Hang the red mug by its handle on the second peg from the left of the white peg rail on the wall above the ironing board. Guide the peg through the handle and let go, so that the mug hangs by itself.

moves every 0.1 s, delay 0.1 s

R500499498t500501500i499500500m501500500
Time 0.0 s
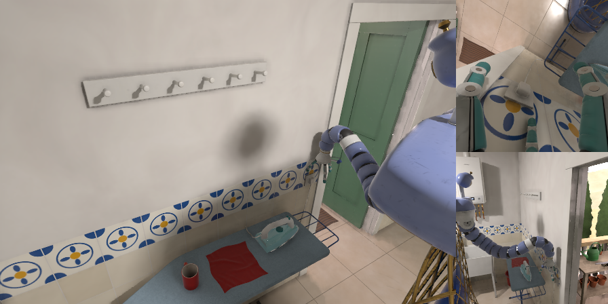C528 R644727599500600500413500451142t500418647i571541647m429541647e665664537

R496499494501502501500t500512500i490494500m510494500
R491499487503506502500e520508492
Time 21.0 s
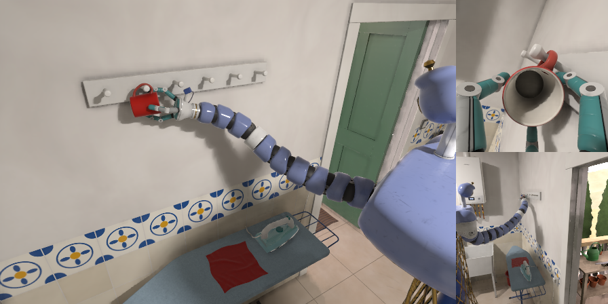C528 R429575480409473467463512592090t500446646i546526647m454527647e546630486

hold
Rm501499500
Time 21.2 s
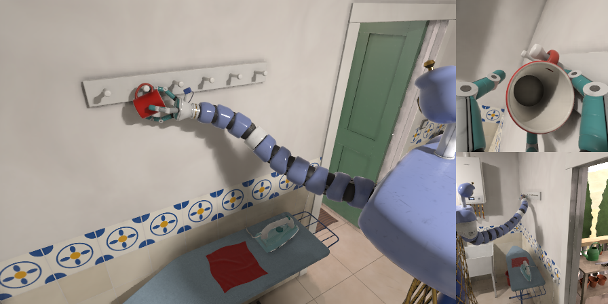C528 R429575480409473467463512592099t500443646i550529647m450529646e546630486

hold
R503499500
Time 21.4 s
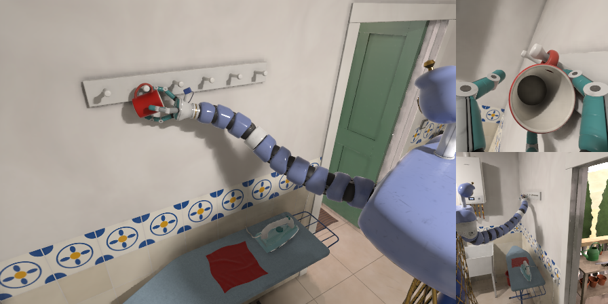C528 R429575480409473467463512592099t500443646i550529647m450529646e546630486

R505499502
R509500505
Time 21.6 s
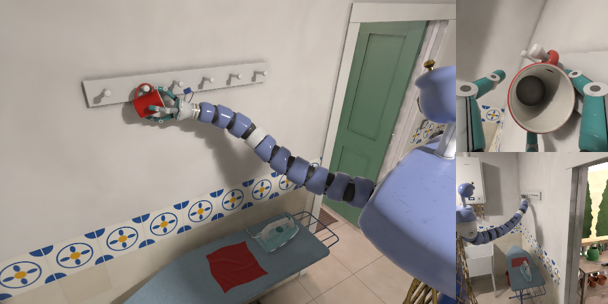C528 R429575480409473467463512592098t500443646i550529647m450529646e546630486

R512502507
R516503508
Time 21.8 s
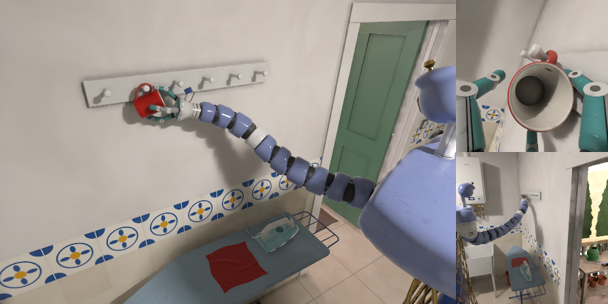C528 R430575481409473467463512592098t500443646i550529647m450529646e547632487

R519505509
R523506509
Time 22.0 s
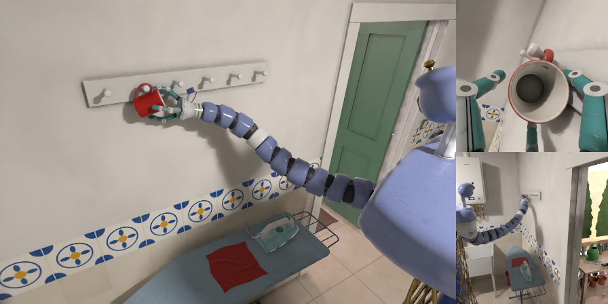C528 R433576483409474468464512592098t500443646i550529647m450529646e548634489

R526509509
R530513507
